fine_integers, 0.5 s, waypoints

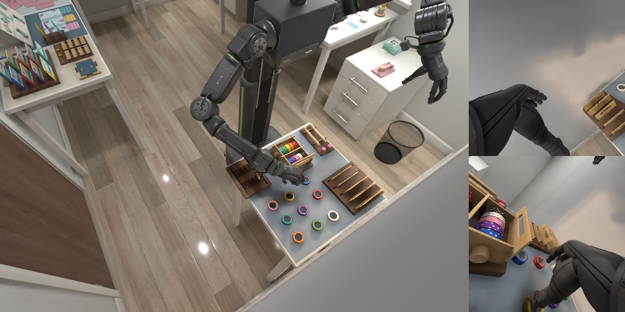R 500 -260 69, 29 18 -94, 54 78 32, 39, tips 13 4 104, 13 74 105, 5 36 62, -9 33 56, -18 33 50. L 561 91 437, 0 0 -100, -100 0 0, 81, tips 13 10 103, 18 -89 104, 3 -90 105, -11 -90 102, -24 -88 86. Base. Camera 760 -722 986, -45 29 -84, 53 85 1
49985,-26037,6897,8982,27508,3950,3883,1266,387,10447,1267,7434,10545,508,3626,6240,-862,3348,5550,-1836,3303,4997,56111,9144,43667,-22215,22212,41,8060,1263,1034,10330,1774,-8904,10425,332,-8954,10525,-1054,-9011,10210,-2364,-8789,8573,0,0,0

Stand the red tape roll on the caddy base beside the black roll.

56239,-20401,4997,1774,24966,650,3882,1264,398,10449,1274,7421,10541,508,3623,6246,-866,3337,5553,-1797,3345,4936,56116,9167,43662,-22213,22213,21,8060,1263,1034,10330,1774,-8904,10425,332,-8954,10525,-1054,-9011,10210,-2364,-8789,8573,-13,16,0
